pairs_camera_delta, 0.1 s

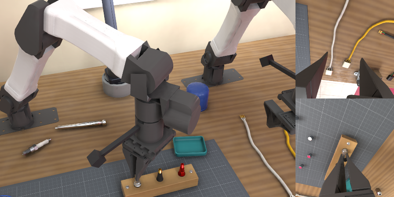R -26 162 726, -1 77 63, -78 -40 48, 9. L 318 49 794, 2 78 63, 96 -20 21, 75. Camera 647, -1 -78 -62

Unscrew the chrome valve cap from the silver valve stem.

R: position x=+2 y=+0 z=-1 rotation rx=-0.1 ry=-19.3 rz=-15.5 grip=-9
